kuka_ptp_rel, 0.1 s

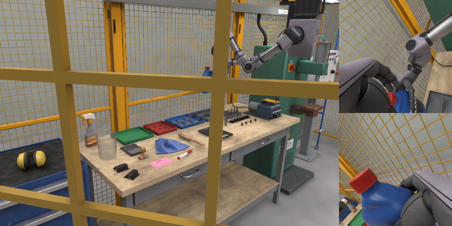R joints 50 -20 33 56 -37 0, 696 152 351, -3 93 -36, 100 3 0, 51, tips 15 13 124, 23 79 126, 5 79 125, -14 79 122, -35 78 109. L joints 44 5 101 42 -111 -33, 594 190 517, 9 -7 -99, -53 84 -11, 49, tips 15 -15 124, 23 -78 125, 5 -79 125, -11 -40 66, -27 -38 59. Torso joints 790. Base. Camera -307 2221 731, 54 -79 -30, -83 -56 1

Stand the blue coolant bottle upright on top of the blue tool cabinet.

R: PTP_REL {A1 0.13, A2 0.03, A3 -0.18, A4 0.12, A5 0.04, A6 -0.10}
R: GRIP(36.3)
L: PTP_REL {A1 -0.45, A2 0.35, A3 1.04, A4 0.53, A5 -0.31, A6 0.54}
L: GRIP(48.5)
